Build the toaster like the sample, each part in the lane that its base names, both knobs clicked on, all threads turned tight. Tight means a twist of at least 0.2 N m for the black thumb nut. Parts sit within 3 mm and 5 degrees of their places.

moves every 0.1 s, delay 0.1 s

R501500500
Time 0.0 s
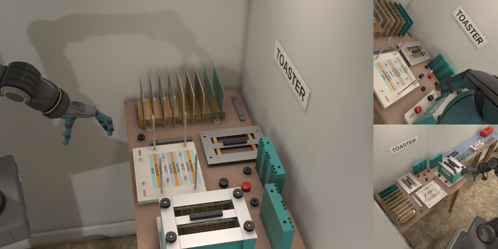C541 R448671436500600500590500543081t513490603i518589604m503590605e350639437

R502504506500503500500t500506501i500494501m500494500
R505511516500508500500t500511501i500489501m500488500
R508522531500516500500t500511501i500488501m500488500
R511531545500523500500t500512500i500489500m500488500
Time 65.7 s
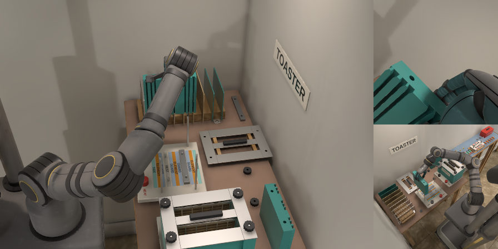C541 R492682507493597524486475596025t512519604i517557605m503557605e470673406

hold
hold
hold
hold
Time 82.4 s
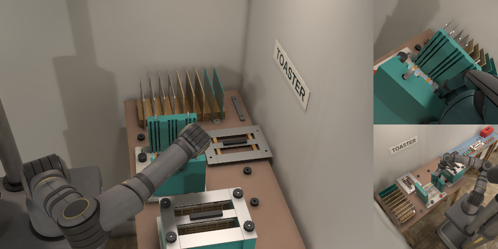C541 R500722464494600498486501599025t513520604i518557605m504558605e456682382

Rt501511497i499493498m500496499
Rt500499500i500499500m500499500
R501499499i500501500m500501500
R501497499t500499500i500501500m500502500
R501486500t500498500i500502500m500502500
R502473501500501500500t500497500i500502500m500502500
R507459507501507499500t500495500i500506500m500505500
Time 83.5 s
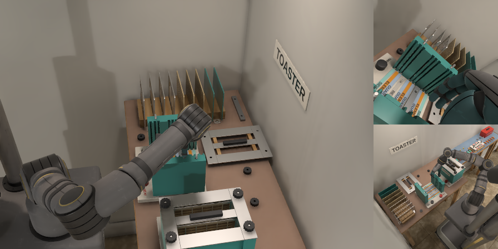C541 R505706469495600502506498600038t512514604i518565606m503565606e456673387

R537503541506543496500
R537505541505544495500
R538506542504544495500
R538507543504544494500
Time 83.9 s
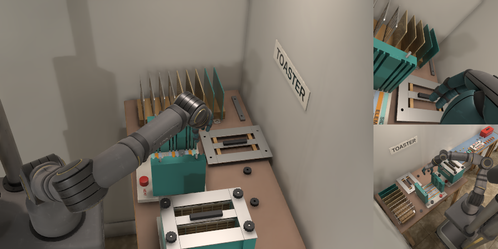C541 R517707484501600508553492584039t512514604i518565606m503565606e453658400

R538505542503544493500e488455587
R536502540503543492500e493471585
R534498538502541491500e503489573
R529497532502534492500e510502556
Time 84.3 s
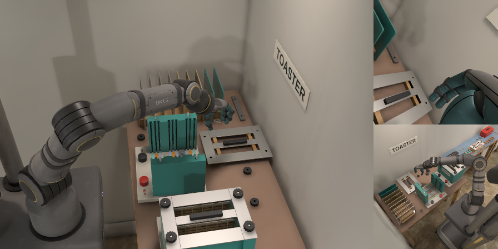C541 R529710498511599508587487548039t512514604i518565606m503565606e451647427

R523499524501526493500e514509540
R514500514500516495500
R507501506
hold
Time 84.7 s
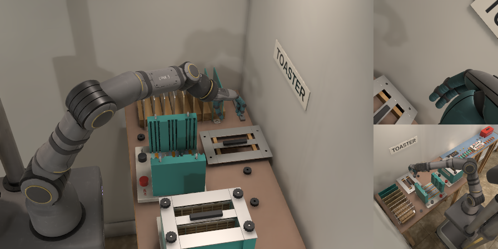C541 R536709506520598505596480522039t512514604i518565606m503565606e454649437

R501500499500501500500
hold
R500500499
B500503500
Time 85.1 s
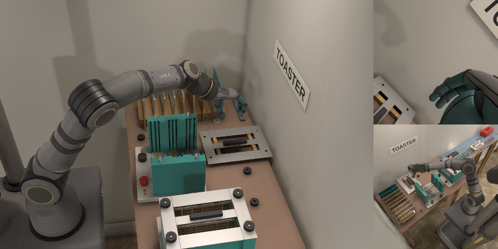C541 R537709507520598504596479520039t512514604i518565606m503565606e454649438

B501511500
B502524499
B503538499
B503550498
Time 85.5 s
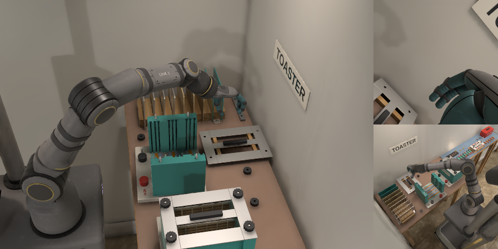C541 R536709512520598504596479520039t512514604i518565606m503565606e453649446

B504559498
B505564498
B505566499
B505564498
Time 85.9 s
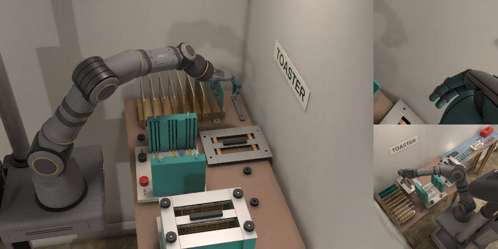C541 R533709536520598504596479520039t512514604i518565606m503565606e450649471

B504560498
B504553498
B503543499
B502530499
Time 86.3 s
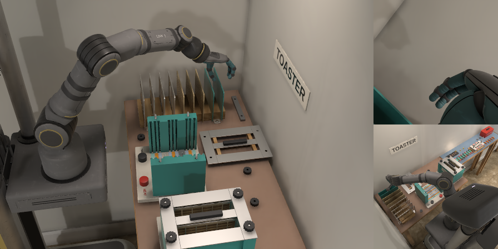C541 R530709560520598504596479519039t512514604i518565606m503565606e447649493

B501516500
hold
hold
hold
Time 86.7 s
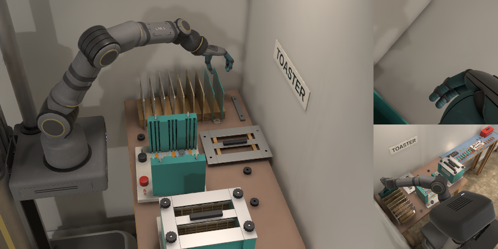C541 R530709565520598504596479519039t512514604i518565606m503565606e447649497

hold
hold
hold
R500500499t500501500i499499500m500499500
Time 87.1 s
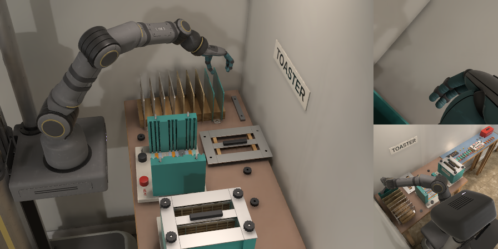C541 R530709565520598504596479519039t512514604i518565606m503565606e447649497

R500503500t500507500i499493500m500493500
R500506501t500511500i500488500m500489500
R499508501t500506499i500496499m500498499
R499509501t500501500i500498500m500498500
R499509501t500503500i500497500m500496500
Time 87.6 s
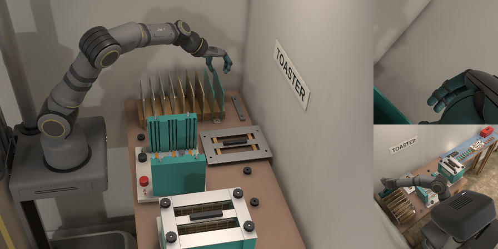C541 R529711565520598504596479519023t513522604i518557605m503558605e447650497

R500509501t500502500m500495500
R500509501t500504500
R500511501t501507499i500494499m500497499
R499515501t500501500i500499500m500499500
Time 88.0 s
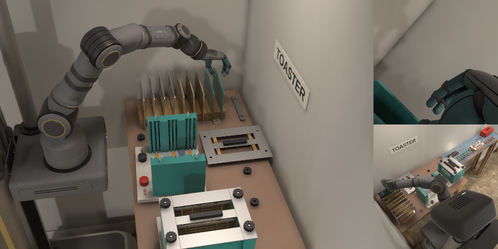C541 R529715566520598504596479519017t513524604i518553606m504554605e448650498

R499518500t500503499i500497499m500498499
R500515499501499500500t500498500i500502500m500501500
hold
Rt500498501
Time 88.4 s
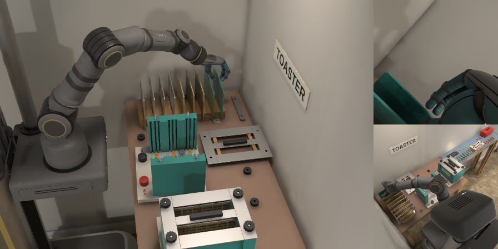C541 R529720566520598504596479519013t513527604i518551605m504553605e449651499

R500500500500500500500
hold
hold
hold
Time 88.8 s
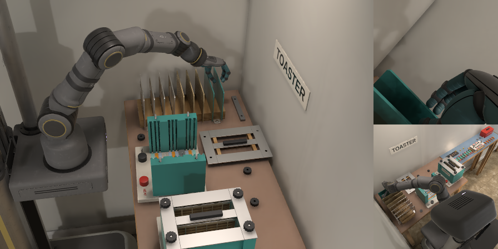C541 R529720566520598504596479520016t513525605i518553605m504554605e449651499

R500501499t500505500i500496500m500496500
hold
Rt500505500i500495500m500496500
Rt500505500i500495500m500496500
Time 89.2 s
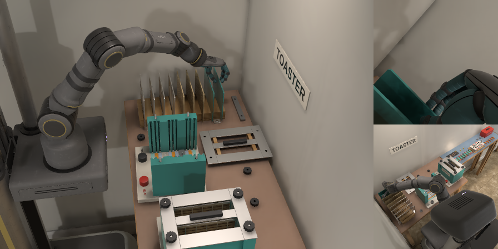C541 R529721566520598504596479520008t513529605i518549605m504550605e449651499

Rt500505500i500495500m500496500
Rt500505500i500495500m500496500
Rt500505500i500495500m500495500
Rt500500499i500500499m500495500
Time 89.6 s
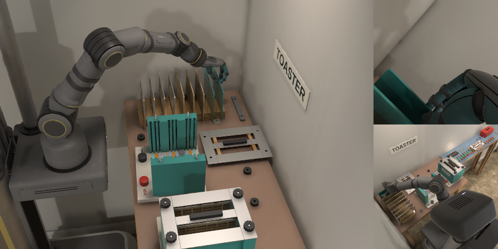C541 R529721566520598504596479520000t513533605i518546606m503546605e449651499

Rt501511496i499492497m500498499
Rt503529485i498481490m501493495
R500498499t507542471i497472483m501488491
R500496499t508543467i497470479m501485490
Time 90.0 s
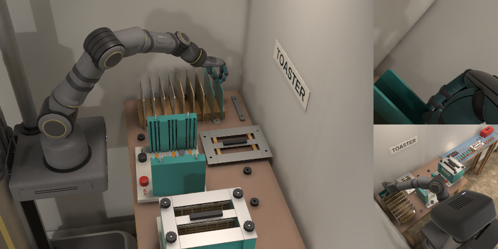C541 R529721566520598504596479520000t513535604i518544605m504545605e449651499

R500493499
R501490499t507541469i497469479
R501480499
R500468499
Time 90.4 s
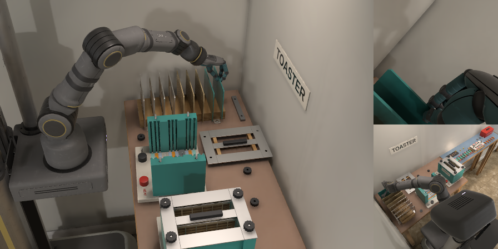C541 R529718566520598504596479520000t513536604i518544605m503545605e448651499

R500450497
R498438494
R494432482e477485486
R488436468
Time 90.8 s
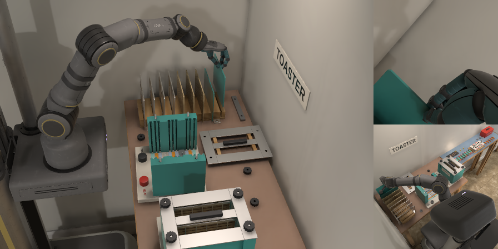C541 R528699564520598504596479520000t513536604i518544605m503545605e443647496

R482449451500501500500
R477463441
R475478437499501501500
R476487438499501501500e428490530
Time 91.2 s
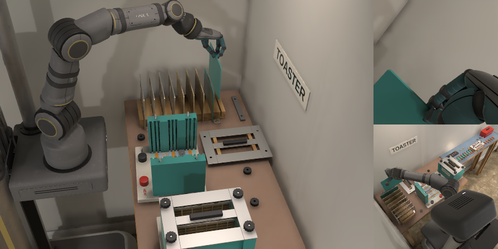C541 R522685547520598505596479519000t513536604i518544605m503545605e423639492

R477489437
R477485433500502500500
R475482429
R474483428501502500500
